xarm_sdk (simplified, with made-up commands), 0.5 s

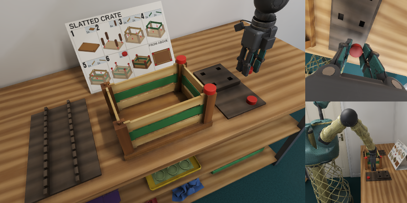R 525 -403 932, 1 1 -100, -22 -97 -1, 32. Base. Camera 231 170 1361, 61 -35 -71, -57 -82 -9
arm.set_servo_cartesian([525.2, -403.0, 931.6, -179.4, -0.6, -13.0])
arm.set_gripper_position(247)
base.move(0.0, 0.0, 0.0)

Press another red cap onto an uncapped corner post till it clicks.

arm.set_servo_cartesian([531.1, -340.1, 1011.7, -179.8, -0.2, -12.9])
arm.set_gripper_position(0)
